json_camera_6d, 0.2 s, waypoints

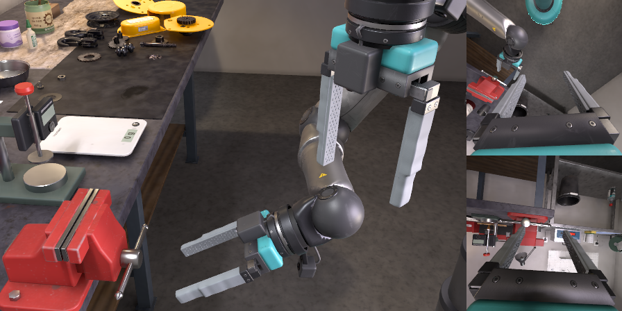R -65 165 711, -89 39 23, 1 53 -85, 80. L 126 15 486, 0 85 53, 63 41 -66, 80. Camera 1491, 0 -85 -53
{"right": {"position": [-0.065, 0.165, 0.711], "rotation": [0.456, 0.754, 0.472, 0.009, 0.527, -0.850], "gripper": 0.080}, "left": {"position": [0.126, 0.015, 0.486], "rotation": [0.774, -0.333, 0.538, 0.633, 0.408, -0.658], "gripper": 0.080}}

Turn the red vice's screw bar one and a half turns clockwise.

{"done": true}
